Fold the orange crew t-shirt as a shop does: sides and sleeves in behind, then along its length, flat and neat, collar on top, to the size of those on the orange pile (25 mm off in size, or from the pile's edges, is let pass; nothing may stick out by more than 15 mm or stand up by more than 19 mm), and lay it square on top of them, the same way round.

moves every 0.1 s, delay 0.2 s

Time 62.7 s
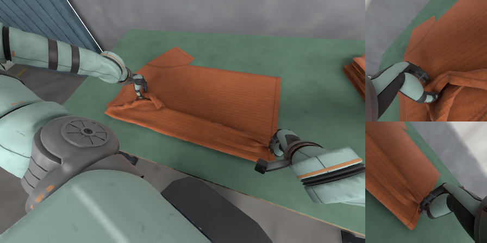C560 R550605280500600500533500594002t513532604i517547605m504547605e611551230 L440611353498598483487483402036t513485604i517437605m504437605e395513302 E538550

R500508497 L500498498501500500500t500498500i500502500m500502500
R500506497 Lt500494499i500504500
R500505497 L500498499501500500500t501483496i500510498m500506499
R500503498 Lt500498500i500503500m500503500
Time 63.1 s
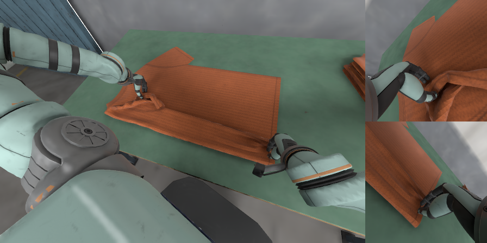C559 R550610279500600500533500594005t513531605i517548605m504548605e611554229 L440611352498599483487483402030t513482604i517439605m504438605e395513302 E538550

R500502498 L500498499501500500500t501492498i500506499m500504499
L500498499502500500500t499506502i500498501m500500501
Lt500497500i500502500m500501500
Lt502482494i500511496m500507498
